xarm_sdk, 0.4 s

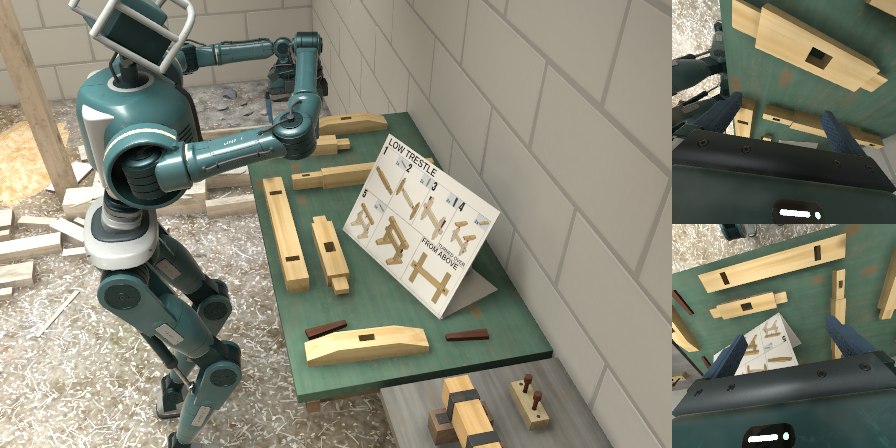R 440 48 334, 0 0 -100, 0 100 0, 110. L 441 412 154, 0 -35 -94, 100 7 -3, 110. Base. Camera 168 -1490 1220, 17 77 -61, 98 -22 0
right.set_servo_cartesian([439.7, 47.7, 333.7, -180.0, 0.1, 179.9])
right.set_gripper_position(850)
left.set_servo_cartesian([441.4, 412.4, 153.7, -178.0, 20.2, 95.0])
left.set_gripper_position(850)
base.move(0.0, 0.0, 0.0)

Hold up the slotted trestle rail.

right.set_servo_cartesian([439.7, 47.5, 333.5, -180.0, 0.0, 179.9])
left.set_servo_cartesian([496.7, 330.7, 127.1, -187.0, 14.9, 52.2])
base.move(-0.1, -0.1, 0.0)
